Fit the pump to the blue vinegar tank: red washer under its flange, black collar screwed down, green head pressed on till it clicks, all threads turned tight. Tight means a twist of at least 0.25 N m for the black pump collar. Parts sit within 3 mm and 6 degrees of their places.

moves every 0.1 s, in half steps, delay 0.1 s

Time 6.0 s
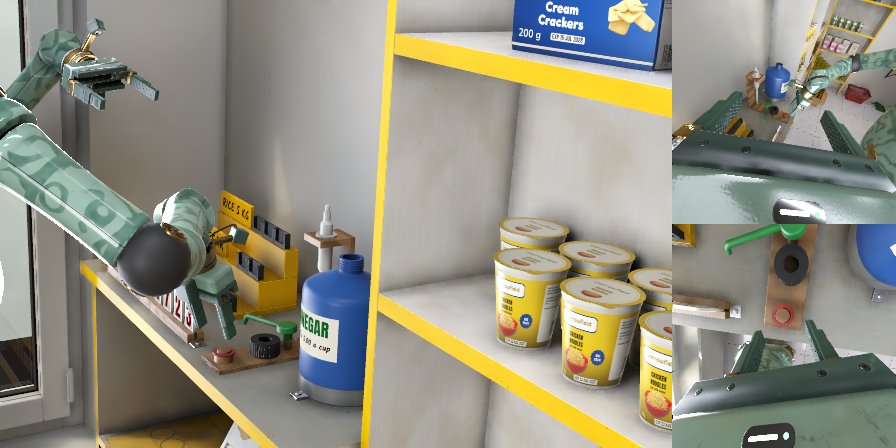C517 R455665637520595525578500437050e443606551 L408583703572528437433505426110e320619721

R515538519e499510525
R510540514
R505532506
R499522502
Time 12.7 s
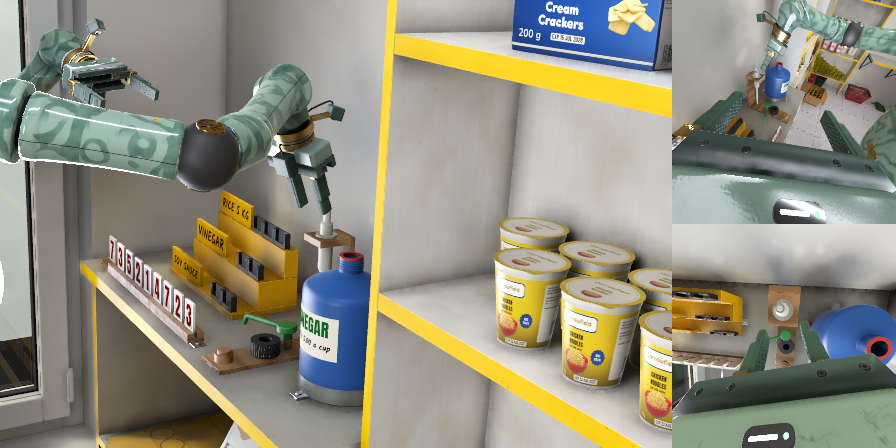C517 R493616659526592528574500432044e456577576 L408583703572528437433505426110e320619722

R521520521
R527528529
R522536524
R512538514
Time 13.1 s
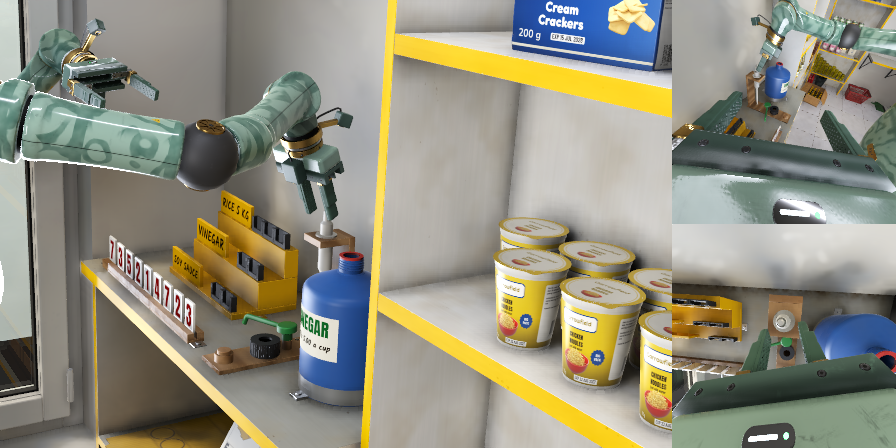C517 R498621664526592528574500432039e455579583 L408583703572528437433505426110e320619722

R505530504
R500520500
hold
R500502500
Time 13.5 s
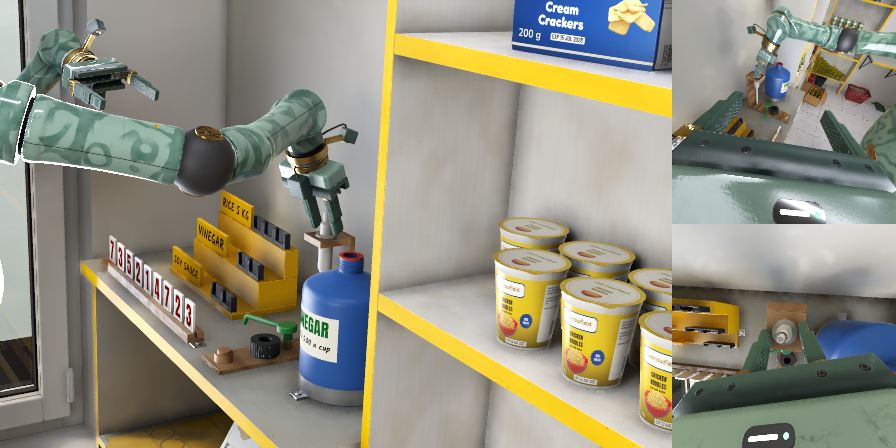C517 R499627665526592528574500432039e454581584 L408583703572528437433505426110e320619721

hold
hold
R498498499500500500475
hold
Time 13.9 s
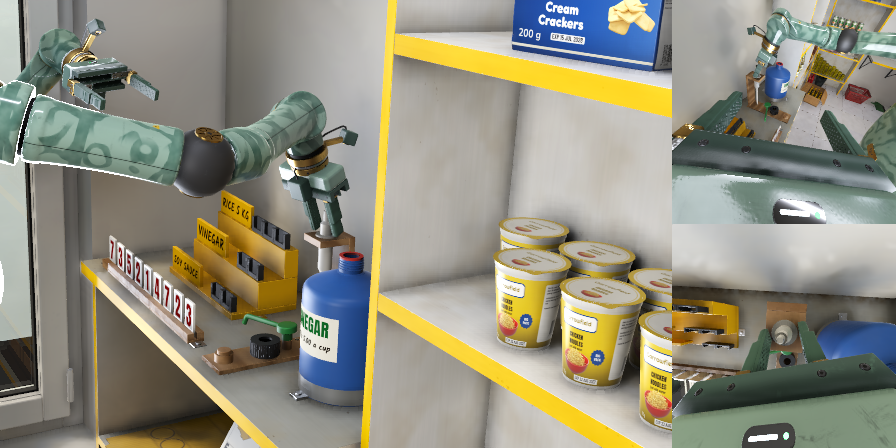C517 R499627665526592528574500432039e454581584 L408583703572528437433505426110e320619721

hold
hold
hold
R500500500500500500492
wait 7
R499488497
R498472499
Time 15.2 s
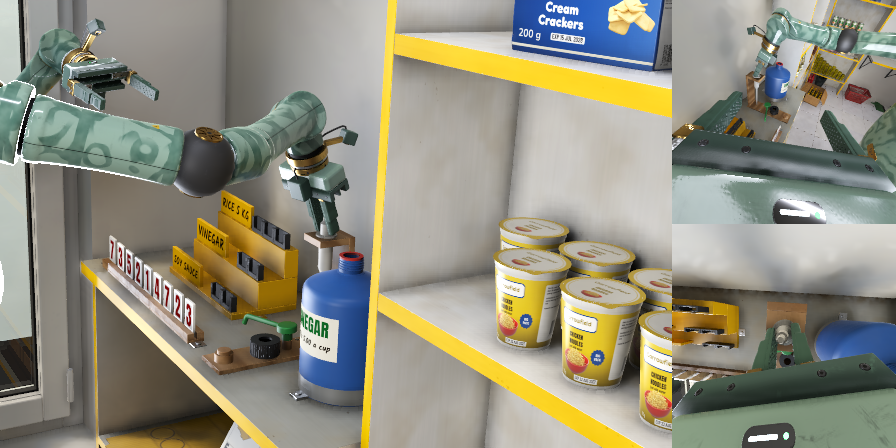C517 R499627665526592528574500432020e454581584 L408583703572528437433505426110e320619721

R500444500
R500420500
R500398500e505452506
R498384499
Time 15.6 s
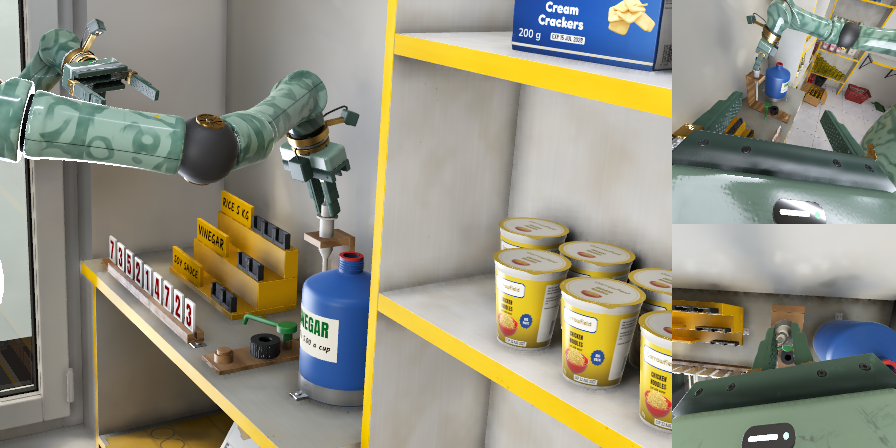C517 R499614665526592528574500432020e455573585 L408583703572528437433505426110e320619721

R498376499
R500376500
R500380500
R501384498
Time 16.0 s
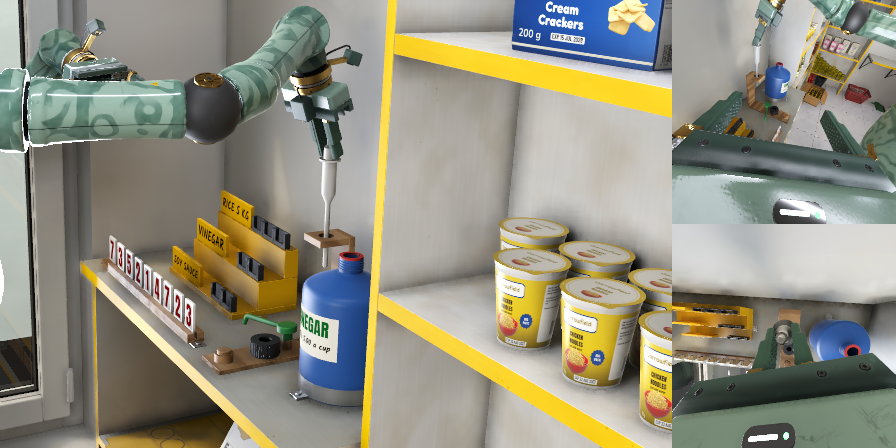C517 R499588665526592528574500432020e455557588 L408583703572528437433505426110e320619721

R503404482501502498500
R507430464503506499500
R516462434502510501500
R523486407500512500500
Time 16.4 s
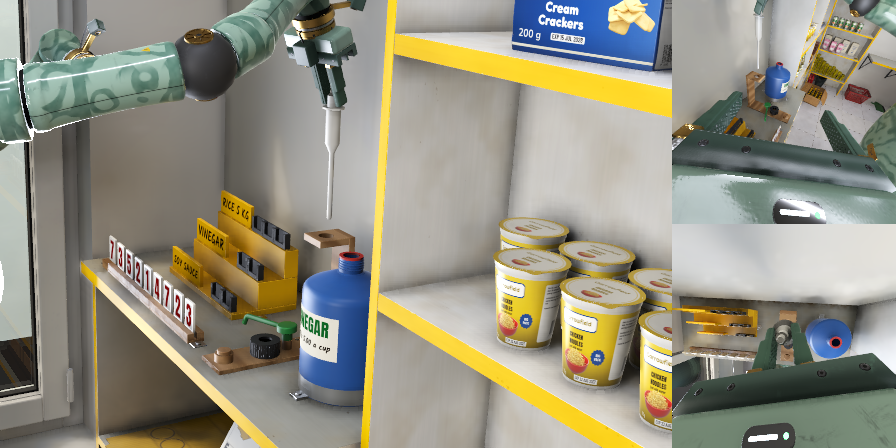C517 R500569660527592528572500430020e455548583 L408583703572528437433505426110e320619721

R526502389500514500500
R528508383499516502500
R525508393499516502500e506516420
R520506410498514499500e500514433
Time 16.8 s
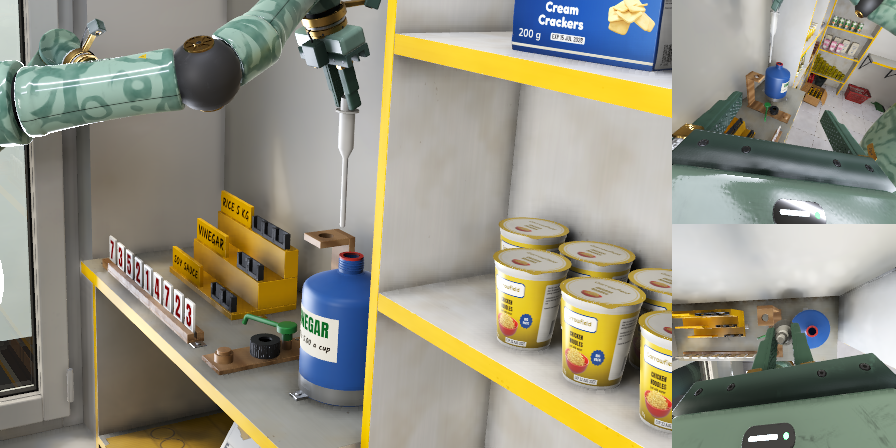C517 R506570637530592525563501423020e457551564 L408583703572528437433505426110e320619721

R513504439498510499500e498508453
R507502463e496502474
R503502484e497504489
R500500494
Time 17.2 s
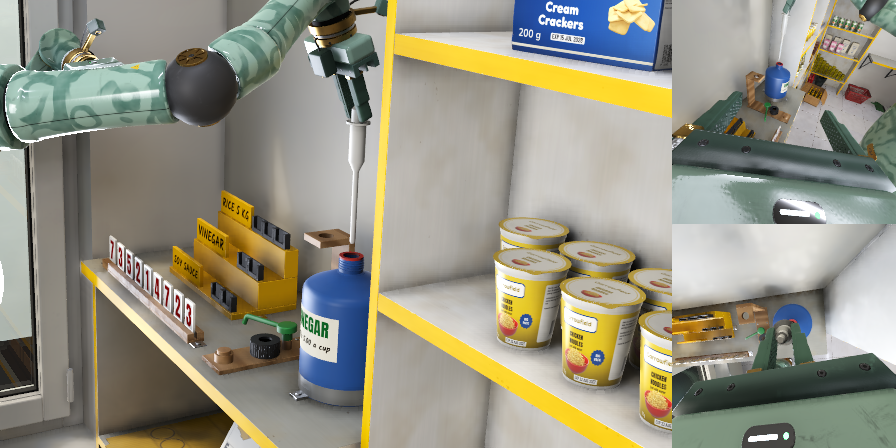C517 R509571625531592523559500419020e456552557 L408583703572528437433505426110e320619721

hold
hold
R497510501
R497526501
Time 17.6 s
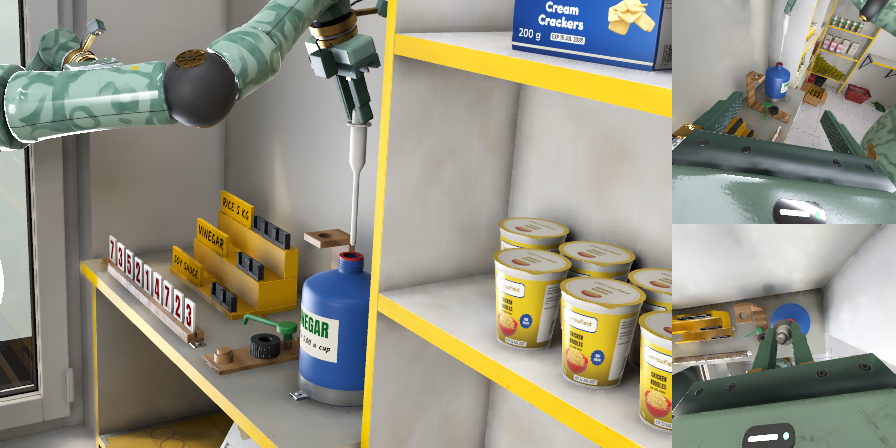C517 R509572625531592523559500419020e456552557 L408583703572528437433505426110e320619721

R500552500
R501576498
R499598497
R498608499
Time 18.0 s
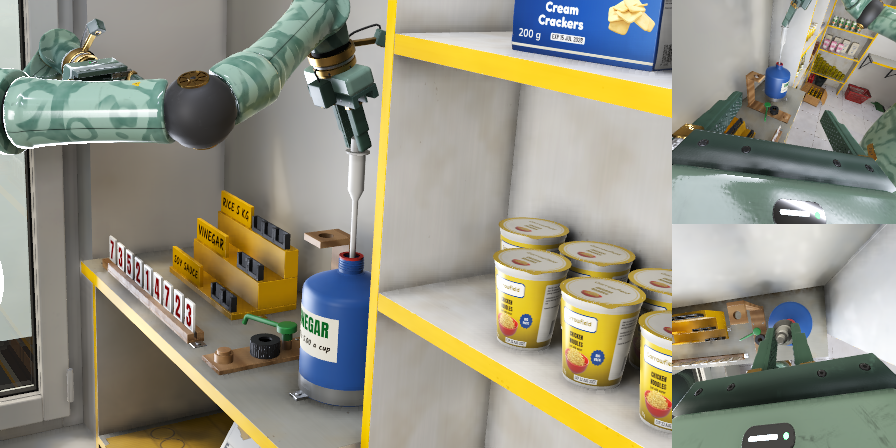C517 R509587625531592523559500419020e457561553 L408583703572528437433505426110e320619721

R498596499
R498578499
R499560497
R499552497
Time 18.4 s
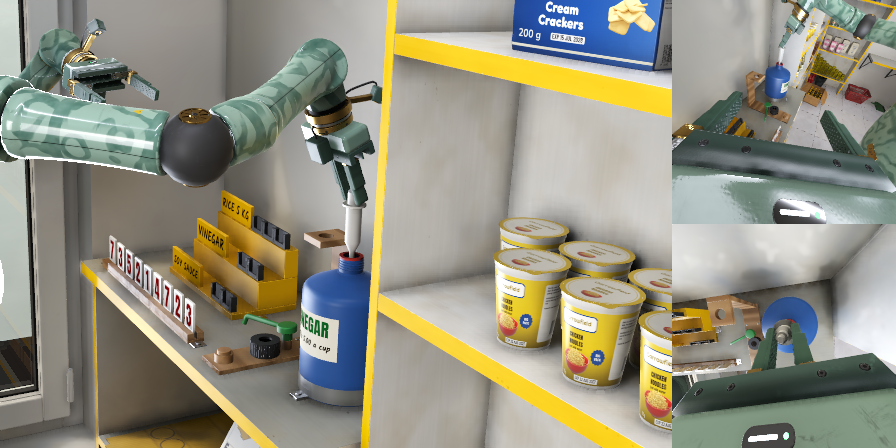C517 R509606625531592523559500419020e456570551 L408583703572528437433505426110e320619722

R498556499
R498562499
R498554499
R500542500
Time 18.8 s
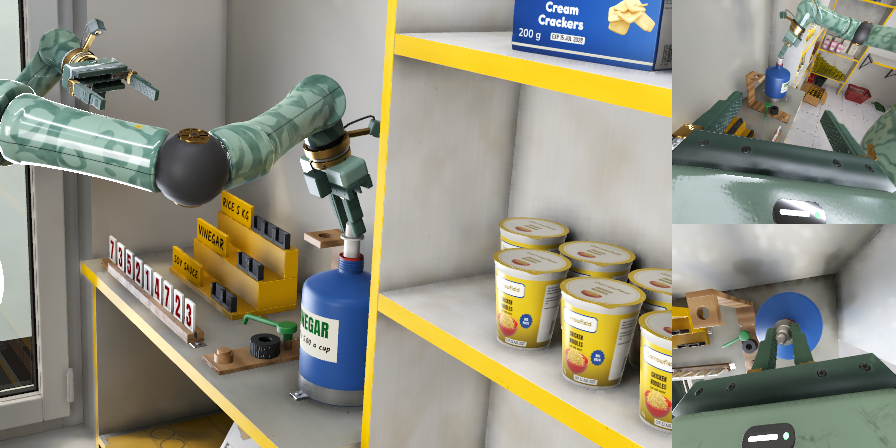C517 R509618625531592523559500419020e455576550 L408583703572528437433505426110e320619722

R500528500
R498518499
R499508497
hold
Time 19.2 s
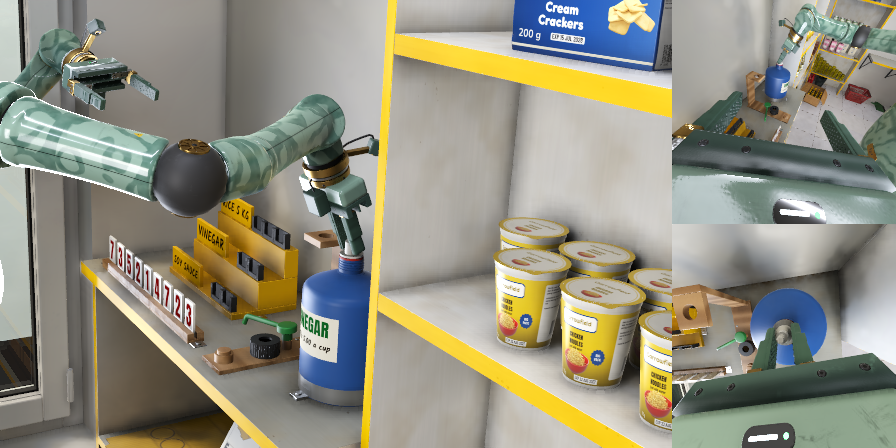C517 R509623625531592523559500419020e454578550 L408583703572528437433505426110e320619721

hold
hold
R500500500500502500532
hold
hold
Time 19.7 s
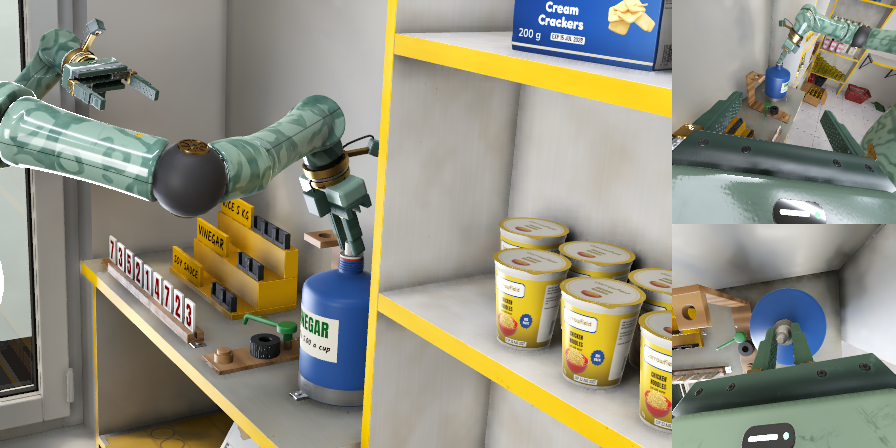C517 R509623625531592523558500419038e454578550 L408583703572528437433505426110e320619721

hold
R493496496
R484490491
R471480480500498500500
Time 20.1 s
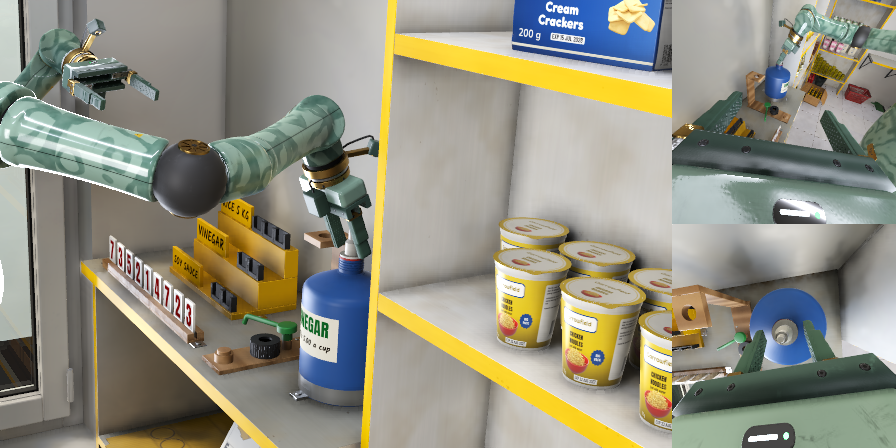C517 R508622624531592523558500419052e454578548 L408583703572528437433505426110e320619721

R455470471498494499500
R444470478496478499500
R439482502494456500500
R441500528489432501504
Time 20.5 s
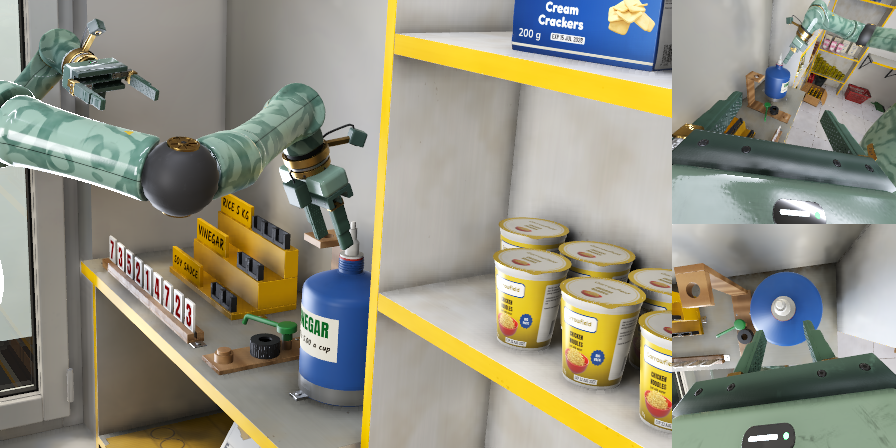C517 R498617620530592525567498426052e452575540 L408583703572528437433505426110e320619721

R445514548487412502500
R446520559485402502500
R446520561485398502500
R447522557485396500504
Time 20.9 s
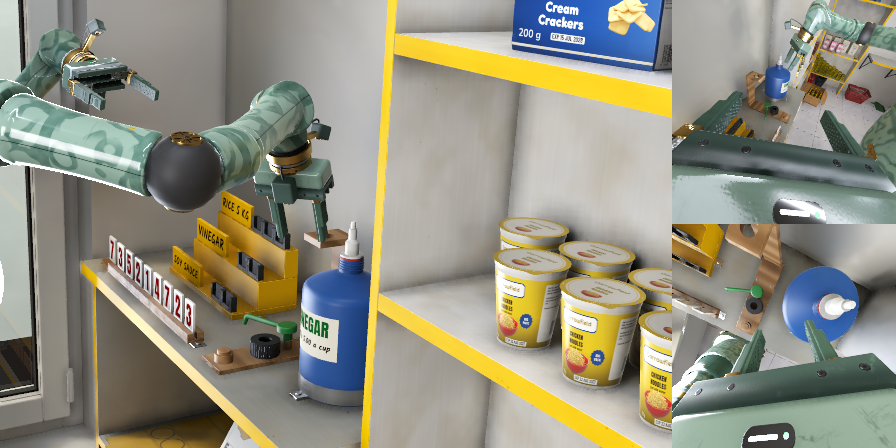C517 R486620630511595528598494483056e455574549 L408583703572528437433505426110e320619721

R450526554486396498500
R456532547486398498500
R464536543487396496500
R470542535488396492504
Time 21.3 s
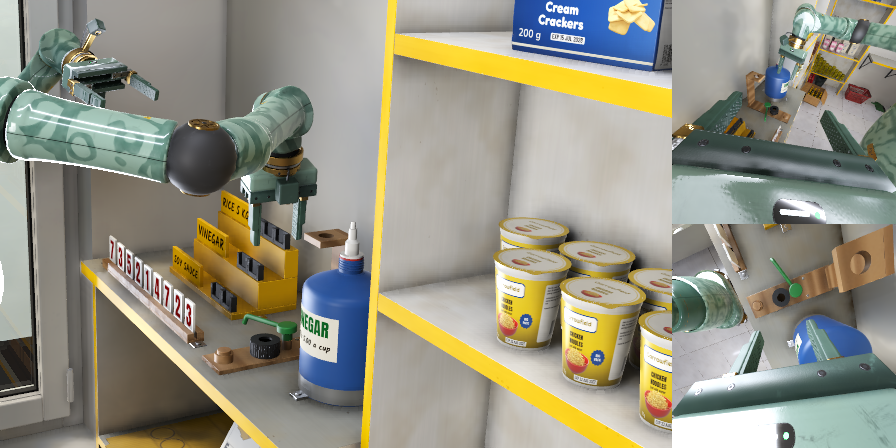C517 R476627641493598519582495557061e457573564 L408583703572528437433505426110e320619721

R478548531490396491500
R486556525493396489500e496510561
R494562519495396488500e494516553
R502572513495400488500e492518546
